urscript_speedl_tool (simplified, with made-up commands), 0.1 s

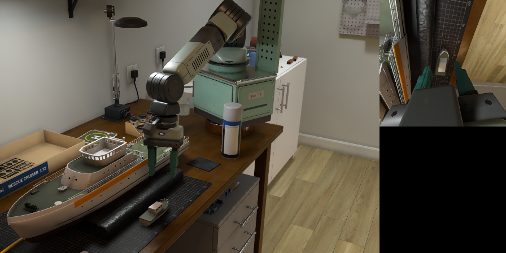R -62 530 1041, -2 99 -15, 98 -1 -18, 46. Camera 641, 1 36 93, 100 -2 0

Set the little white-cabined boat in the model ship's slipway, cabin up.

speedl(in_tool([-0.100, 0.014, 0.068, 0.16, -0.12, 0.87]), a=5)
rq_move(130)
